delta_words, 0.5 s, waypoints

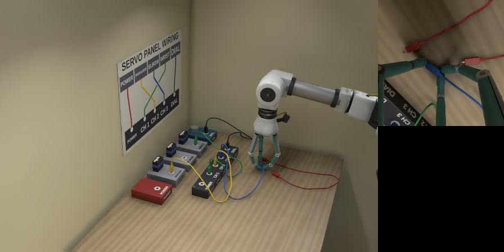R 256 815 1291, 0 100 6, -3 6 -100, 20, tips 0 -36 200, 6 3 200, -6 3 200. Base. Camera 1587, 0 46 89, 100 -1 0

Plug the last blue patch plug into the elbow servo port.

R left 1 up 6 tipaway 23 tipright 1 close 1t500500500i499500500m500499499 B500500500
